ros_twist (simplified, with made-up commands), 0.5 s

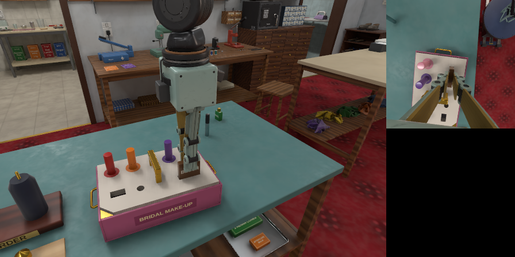R 625 540 129, 0 -1 -100, -99 11 0, 13. Camera 228 739 478, 76 -41 -50, -47 -88 0

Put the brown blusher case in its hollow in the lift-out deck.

twist: {linear: {x: 0.000, y: 0.000, z: -0.022}, angular: {x: 0.00, y: 0.00, z: 0.00}}
gripper: {position: 0.007}
